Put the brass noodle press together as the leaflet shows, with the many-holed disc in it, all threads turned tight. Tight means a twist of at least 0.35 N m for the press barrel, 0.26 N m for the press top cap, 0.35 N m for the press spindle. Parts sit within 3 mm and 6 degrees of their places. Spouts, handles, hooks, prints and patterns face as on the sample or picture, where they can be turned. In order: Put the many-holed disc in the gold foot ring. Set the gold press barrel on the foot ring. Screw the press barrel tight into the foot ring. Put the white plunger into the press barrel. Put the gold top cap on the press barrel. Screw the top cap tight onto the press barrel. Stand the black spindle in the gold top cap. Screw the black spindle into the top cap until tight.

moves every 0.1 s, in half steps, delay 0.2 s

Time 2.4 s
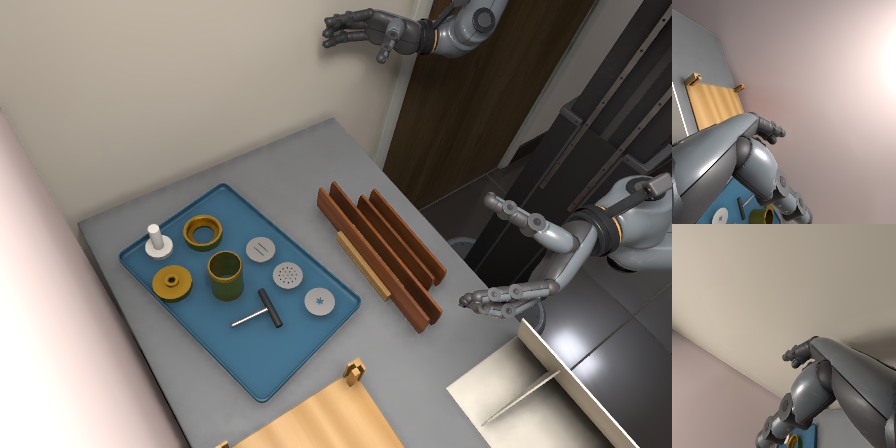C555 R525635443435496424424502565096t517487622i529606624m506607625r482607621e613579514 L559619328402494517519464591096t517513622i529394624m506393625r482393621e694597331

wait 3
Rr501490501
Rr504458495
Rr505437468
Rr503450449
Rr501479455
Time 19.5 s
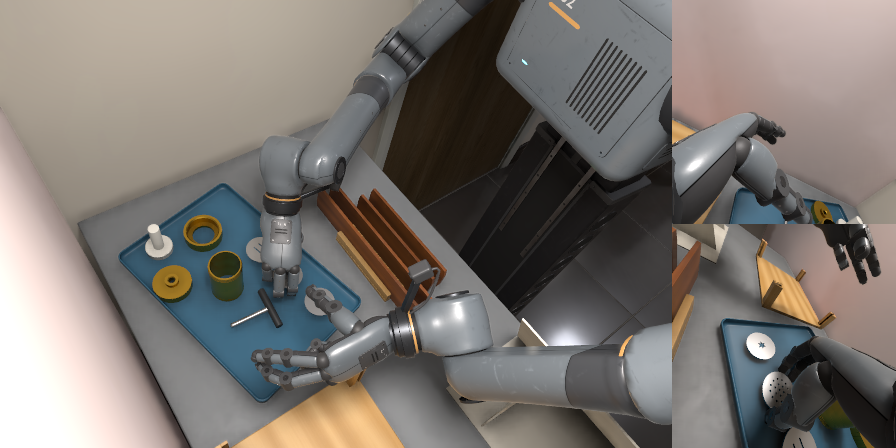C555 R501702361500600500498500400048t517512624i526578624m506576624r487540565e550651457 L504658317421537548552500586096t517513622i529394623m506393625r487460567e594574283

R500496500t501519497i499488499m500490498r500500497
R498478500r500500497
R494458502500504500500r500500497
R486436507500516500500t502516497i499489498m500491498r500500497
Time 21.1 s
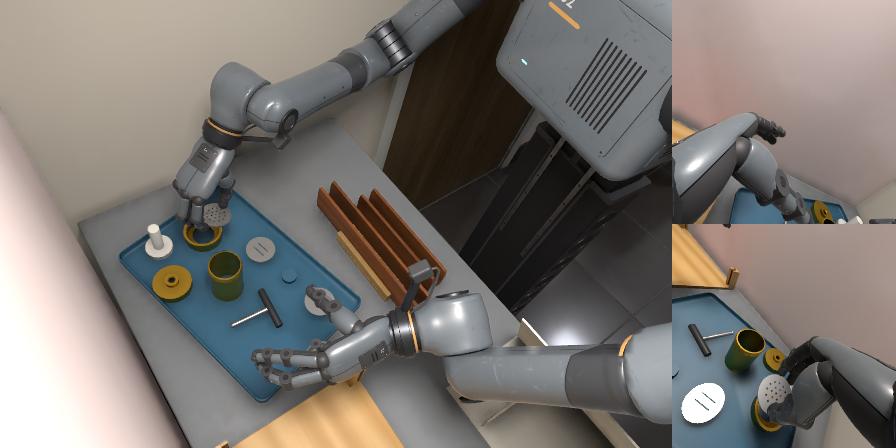C555 R465683378500600500437500422038t516517624i526573625m506570625r487542559e545648457 L504658317421537548552500586096t517513622i529394623m506393625r487460567e594574283

R486542507500514502500i500499500m500500499r500500503
R494520504r500500502
R500506500500502500500
Rt500503500i500501500m500503501r500499504
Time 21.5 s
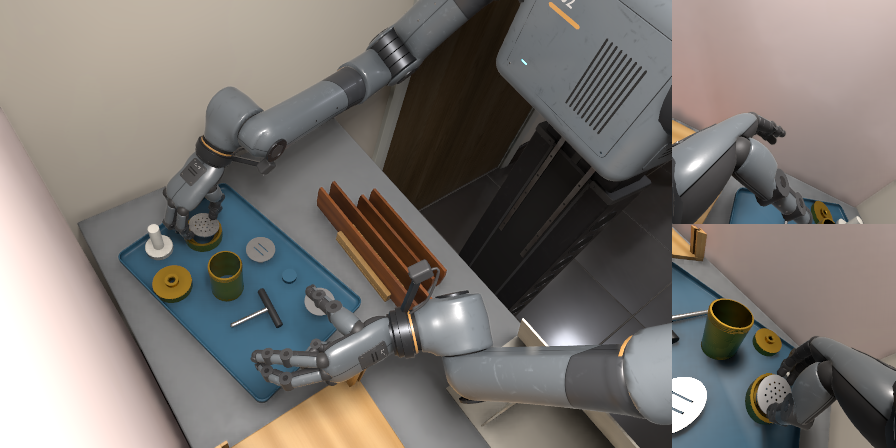C555 R460695381500600500426500433037t517517624i526572625m506570624r487541563e546650454 L504658317421537548552500586096t517513622i529394623m506393625r487460567e594574283

hold
Rr500500502
hold
Rt500502500i500497500m500499500
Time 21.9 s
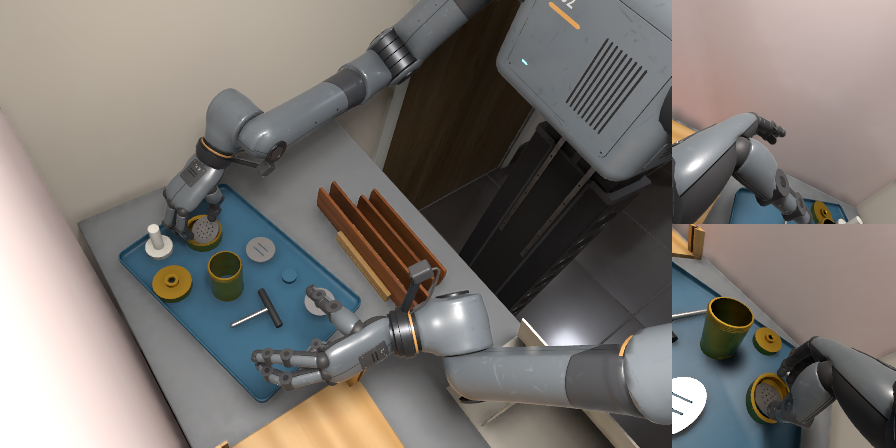C555 R460695381500600500426500433036t517520624i526573625m506572625r487540567e547650453 L504658317421537548552500586096t517513622i529394623m506393625r487460567e594574283

R506496502t500506500i499493500m500495500
R516494507m500495500
R522496513t500505500m500495500
R525498517t500504499i500497499m500498499
R519506517t500501500i500500499m500499500
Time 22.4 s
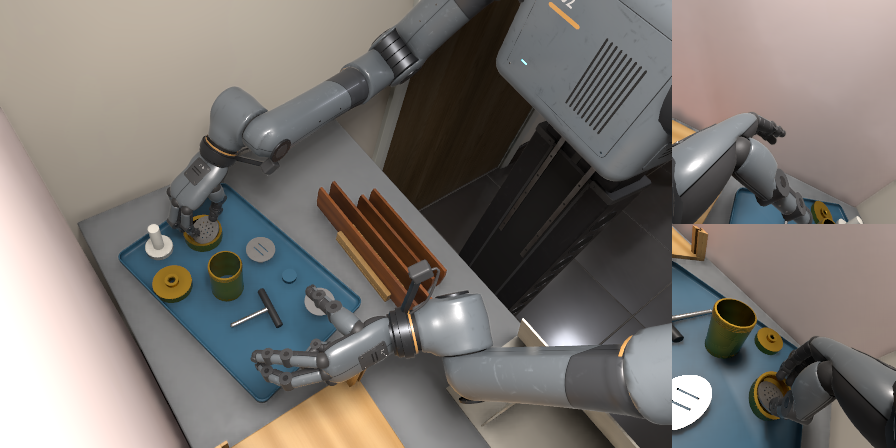C555 R463694382500600500426500433024t517526624i525566625m506567625r487540567e549651456 L504658317421537548552500586096t517513622i529394623m506393625r487460567e594574283

R512514510t500501500i500501500
R502514502
R496508496
R492502494
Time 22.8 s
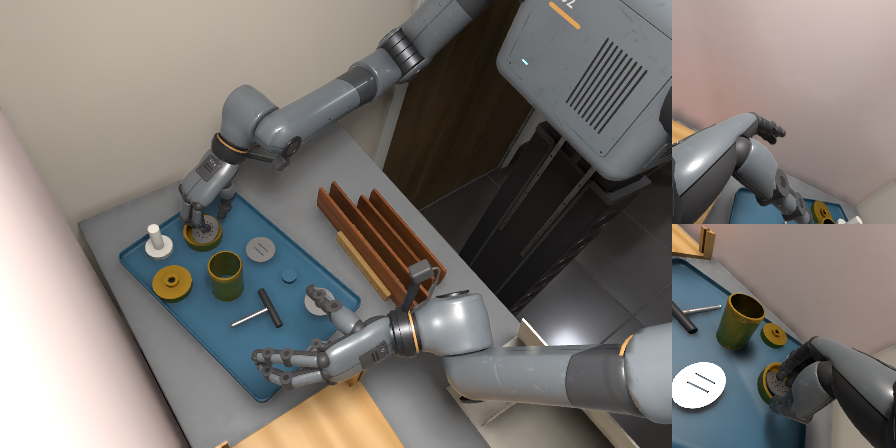C555 R466696385500600500426500433022t517527624i525566625m506566625r487540567e552651458 L504658317421537548552500586096t517513622i529394623m506393625r487460567e594574283

R492500492
R490500492
R490500492
R488500492t499500500
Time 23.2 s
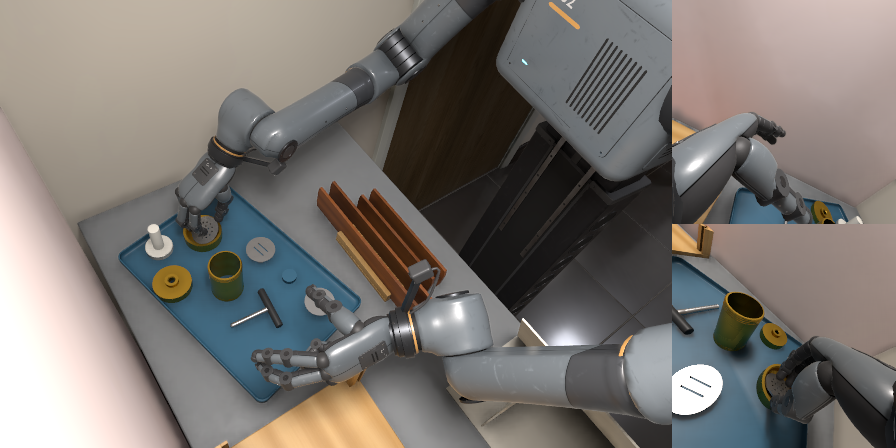C555 R464697383500600500426500433023t517527624i525566625m506566625r487540567e550651456 L504658317421537548552500586096t517513622i529394623m506393625r487460567e594574283

R488500490
R490500492
R494500496t500501500
R496500498
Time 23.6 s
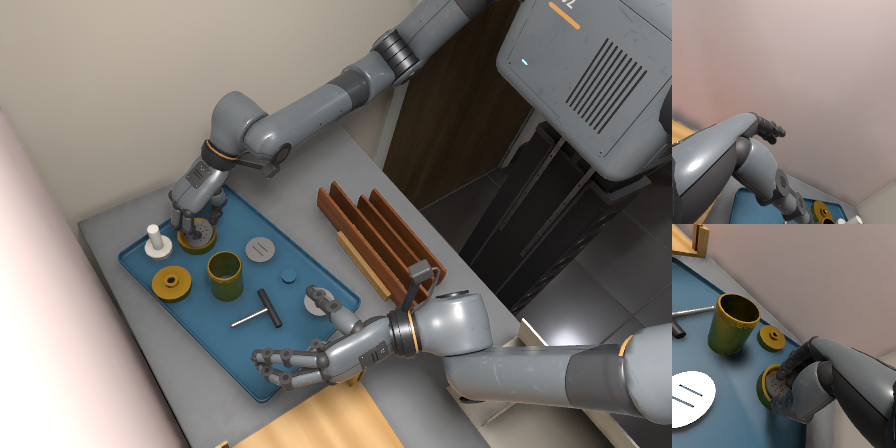C555 R461697381500600500426500433023t516527624i525566625m506566625r487540567e548650454 L504658317421537548552500586096t517513622i529394623m506393625r487460567e594574283

hold
hold
R504494502t500502500i500498500m500499500
R506488504t500503500
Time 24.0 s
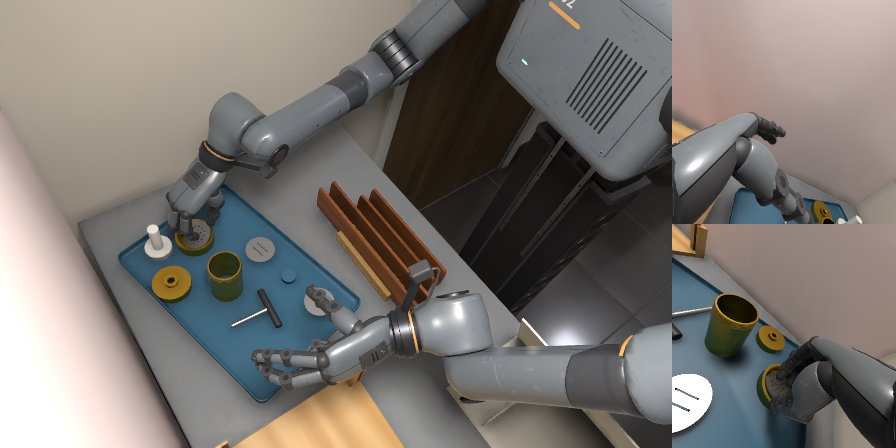C555 R461697381500600500426500433023t516527624i525566625m506566625r487540567e547650454 L504658317421537548552500586096t517513622i529394623m506393625r487460567e594574283

R498486502t501508498i500496499m500496499r500500499
R492490496t501510497i500495498m500495498r500500497
R490496492t500501500i500499500m500499500r500500501
R494504494t500503500i500498500m500499500r500499500
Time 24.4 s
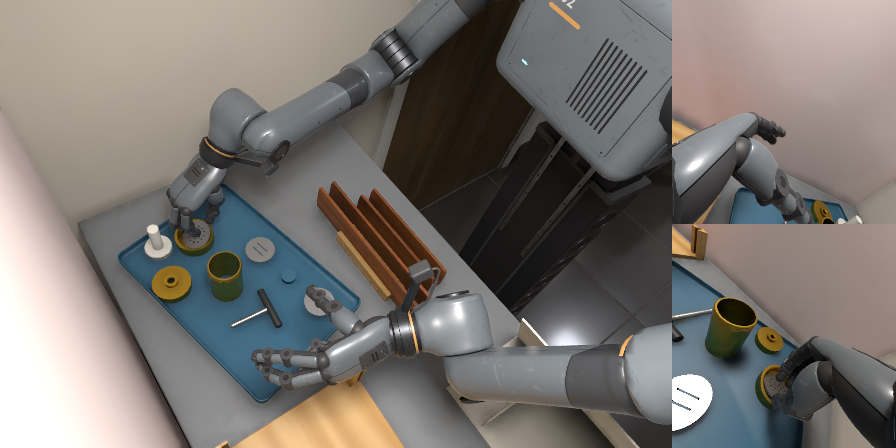C555 R461694381500600500426500433014t517533623i525563624m506564624r487540566e547650454 L504658317421537548552500586096t517513622i529394623m506393625r487460567e594574283

R498508498t501509498i500495499m500496499r500500498
R500508500t500497501i500500501m500500501r500500501
R500506500i500502501m500501501
R500504500r500500502
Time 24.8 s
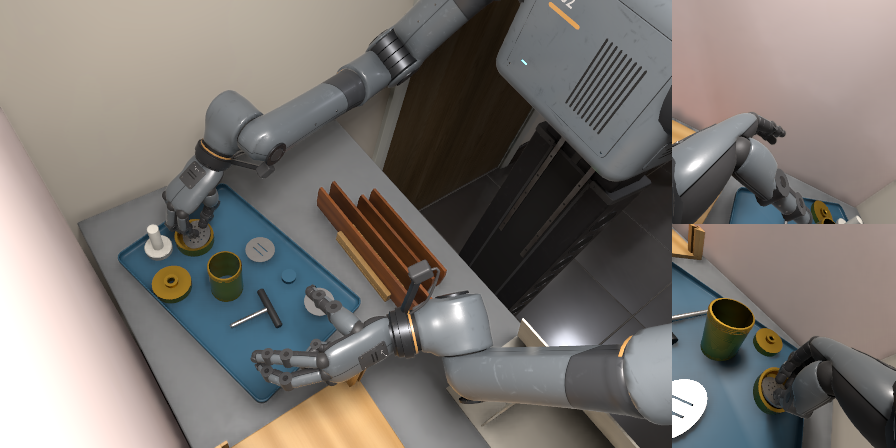C555 R460695380500600500426500433003t518540622i525559623m506560623r487540564e546650453 L504658317421537548552500586096t517513622i529394623m506393625r487460567e594574283

R498504498
R496504496
R494504496
R494506496
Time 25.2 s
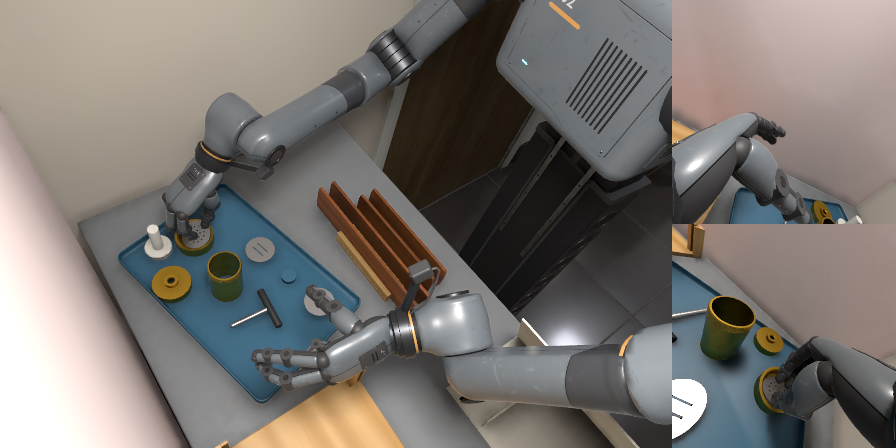C555 R459696379500600500426500433013t517532623i525562625m506562625r487540567e546650452 L504658317421537548552500586096t517513622i529394623m506393625r487460567e594574283

R496508498
R496508498t499498500
R498510498
R498510500
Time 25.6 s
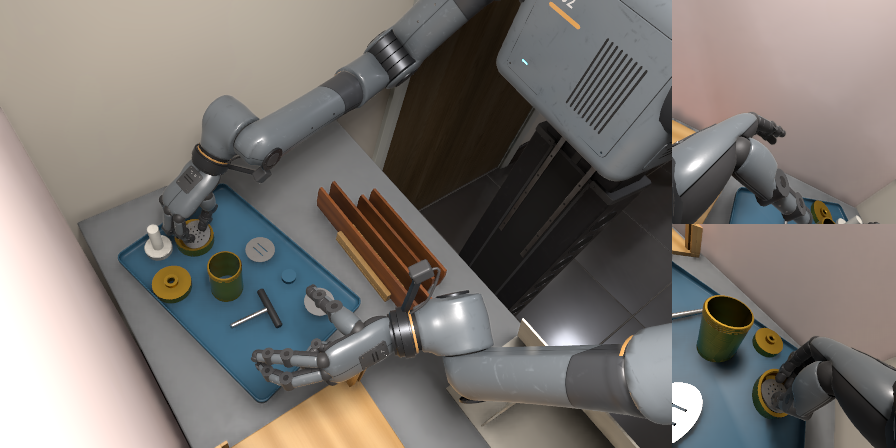C555 R458697379500600500426500433013t517532623i525562625m506562625r487540567e545649451 L504658317421537548552500586096t517513622i529394623m506393625r487460567e594574283

hold
R500508502
hold
Rt500497501
hold
R502498502t500496501
R504490502
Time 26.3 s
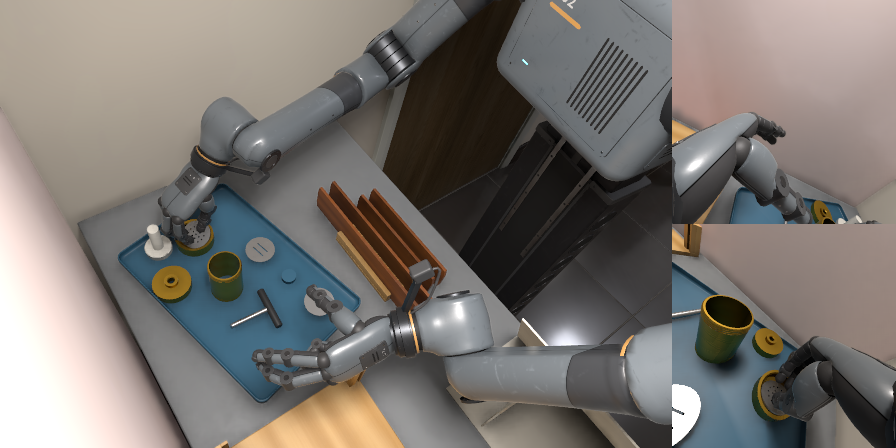C555 R458697378500600500426500433013t517533623i525562625m506562625r487540567e545649451 L504658317421537548552500586096t517513622i529394623m506393625r487460567e594574283

R508488506t499496501
R514490513t500500501
R516498513t500502500
R510504506
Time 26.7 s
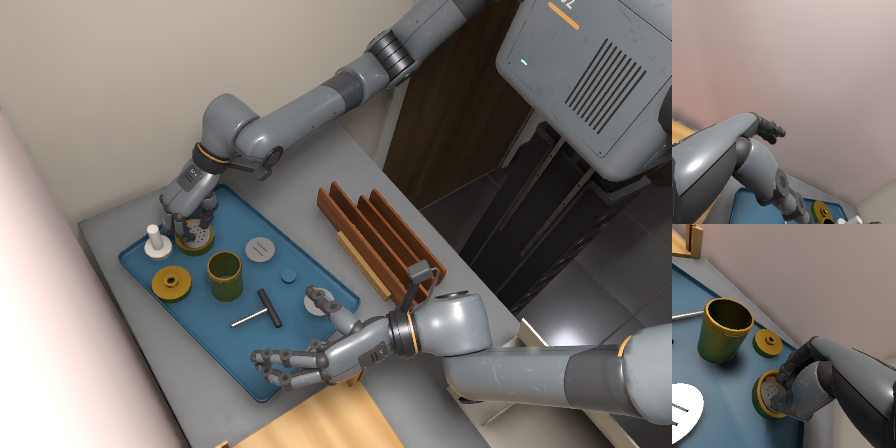C555 R459695379500600500426500433017t516529624i525562625m506562625r487540567e545649452 L504658317421537548552500586096t517513622i529394623m506393625r487460567e594574283

R504508502
R500510500
R496508498
R494504496
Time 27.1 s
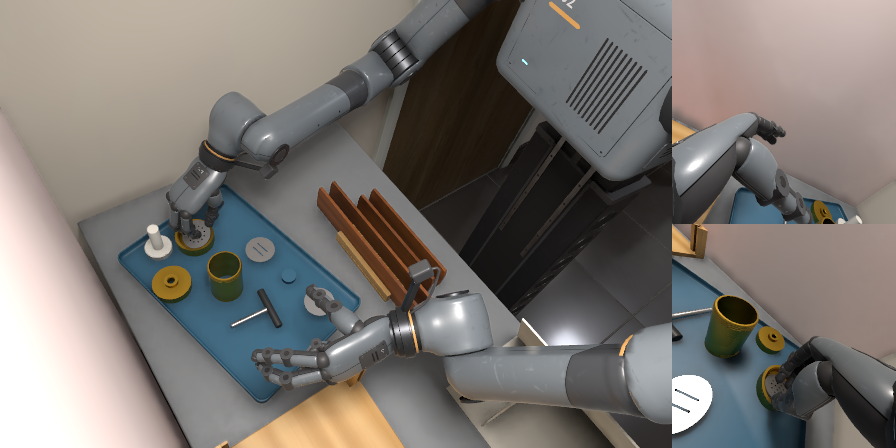C555 R461697380500600500426500433015t517531624i525562625m506562625r487540567e547650453 L504658317421537548552500586096t517513622i529394623m506393625r487460567e594574283

R494504496
R492504494t500502499
R490504494t500503499
R490504494
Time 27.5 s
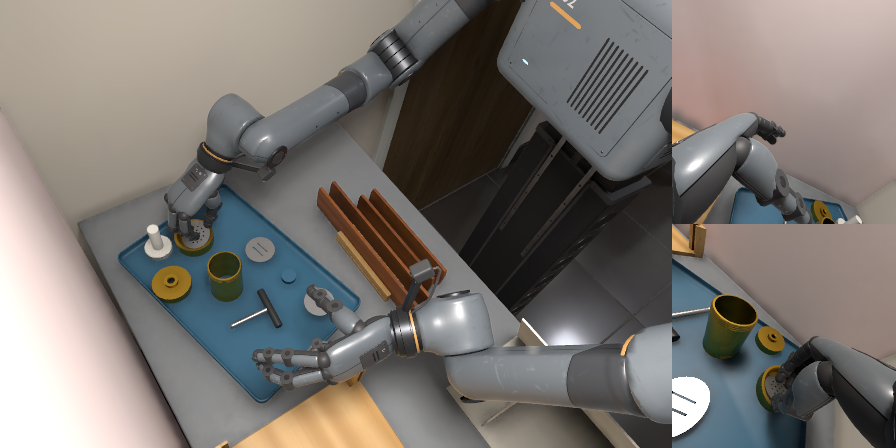C555 R460697380500600500426500433016t517529624i525562625m506562625r487540567e546650452 L504658317421537548552500586096t517513622i529394623m506393625r487460567e594574283

R494504496t501503499
hold
Rt501503500
hold
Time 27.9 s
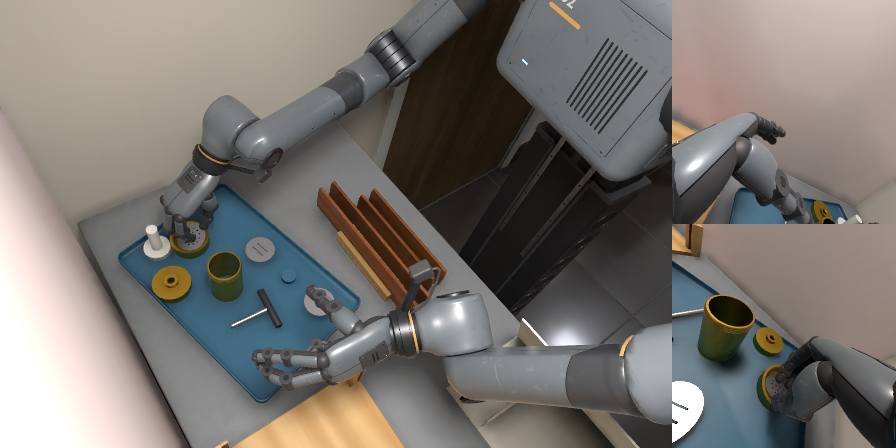C555 R459697379500600500426500433015t517531623i525562625m506562625r487540567e545649451 L504658317421537548552500586096t517513622i529394623m506393625r487460567e594574283

R500502498t500499500i500504500m500504500
R500494498500506502500t500493500i501509500m500509500
R500486500500518502500t500485499i501514500m500514500
R500480500500538500500t500480499i502516500m500516500
R500482498500556500500t500481500i502517500m500517500
R498488498500566502500t500482500i502517500m500517500e517508461
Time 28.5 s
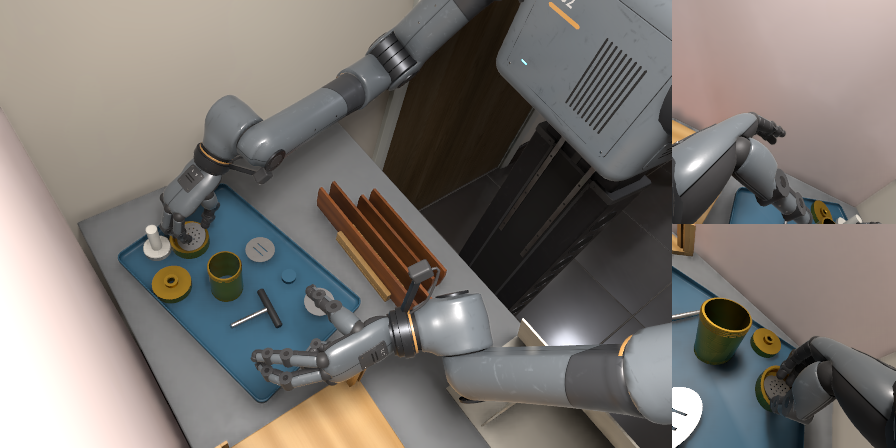C555 R458695379499600500422500438030t517524624i526571625m506571625r487540567e547650451 L504658317421537548552500586096t517513622i529394623m506393625r487460567e594574283

R496494498500570502500t500483501i502516500m500517500e503500468
R494498496500570500500t500489500i501511500e483492475
R496500498500570500500e471486475
R494498500500570502500e467482469
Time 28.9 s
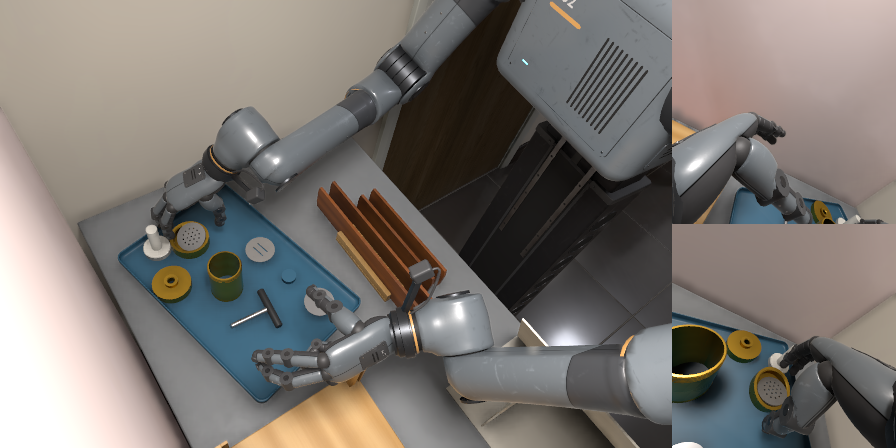C555 R458693378500600500401500486082t516497624i528595625m506596625r487540567e549651442 L504658317421537548552500586096t517513622i529394623m506393625r487460567e594574283

R496498498500570502500e461476465
R494500496500570500500e453468460
R490502496500566500500e452462456
R488504494500548500500e461466463
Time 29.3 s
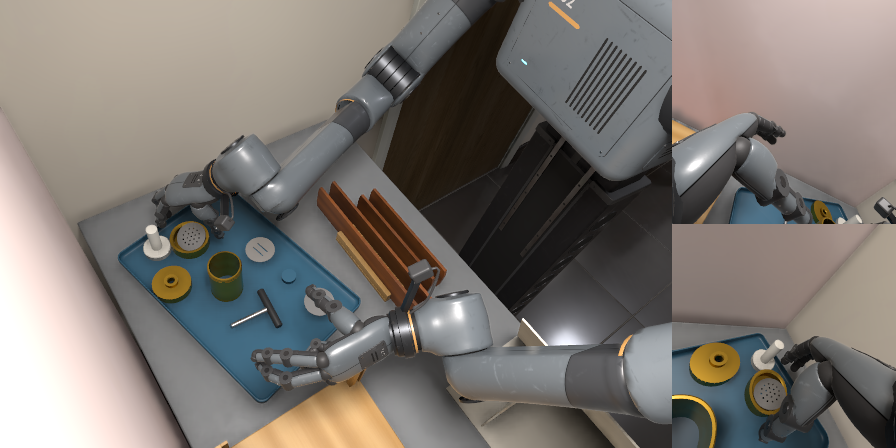C555 R457693378499600500405499532087t517495623i528599625m506599625r487540567e543648437 L504658317421537548552500586096t517513622i529394623m506393625r487460567e594574283

R490506494500528500500e479476469
R496510498500512500500e493488482
R500516498
R500524500
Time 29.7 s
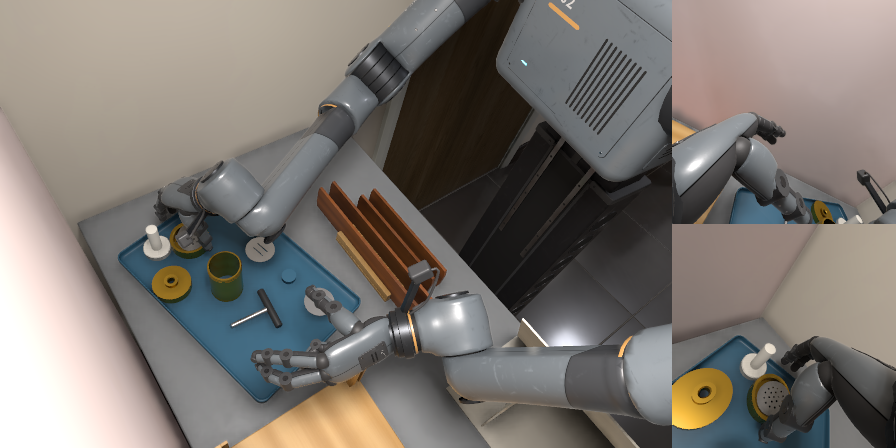C555 R455694377499600500424500565087t517495623i528599625m506599625r487540567e535641428 L504658317421537548552500586096t517513622i529394623m506393625r487460567e594574283

R500530500
R500526500
R500514500
R500506500
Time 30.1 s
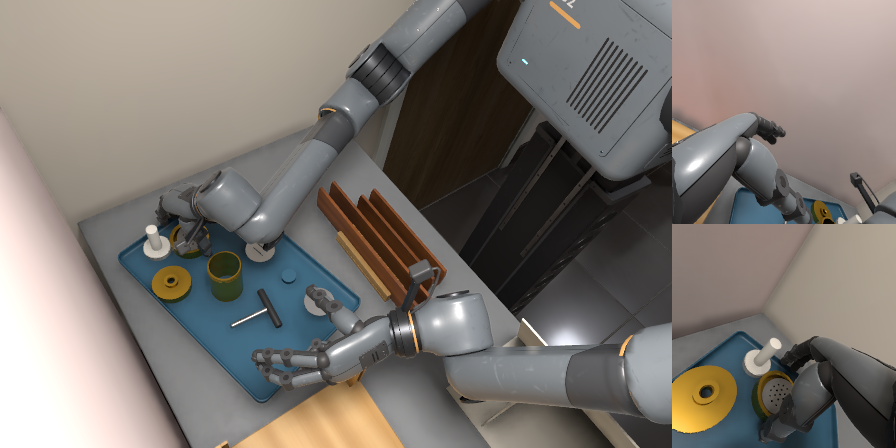C555 R455699377499600500424499565087t517495623i528599625m506599625r487540567e535641427 L504658317421537548552500586096t517513622i529394623m506393625r487460567e594574283

hold
hold
hold
R502498500t500506500i500495500m500495500
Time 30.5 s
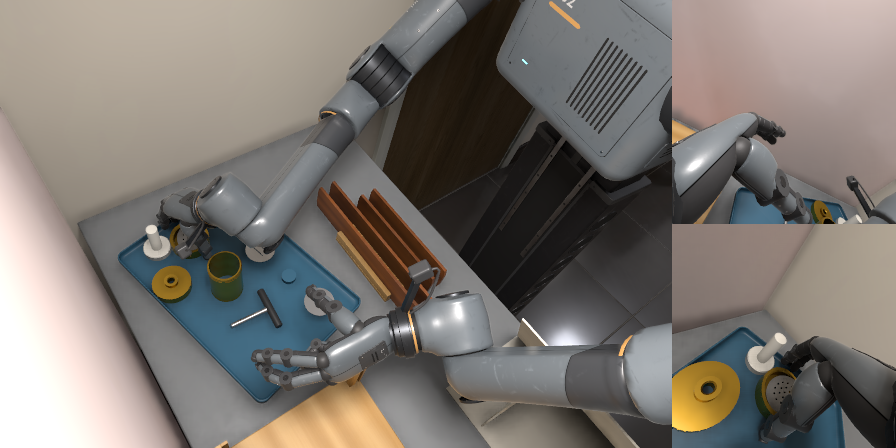C555 R455701377499600500424500565087t517495623i528599625m506599625r487540567e536641426 L504658317421537548552500586096t517513622i529394623m506393625r487460567e594574283

R504498500500500498500t500512500i499490500m500489500
R504498500t500512500i499489500m500488500
R502498500500498500500t500512500i499490500m500488500
Rt500501500i500501500m500501500
R500500500500498500500t500508500i500499500m500499499r500500498
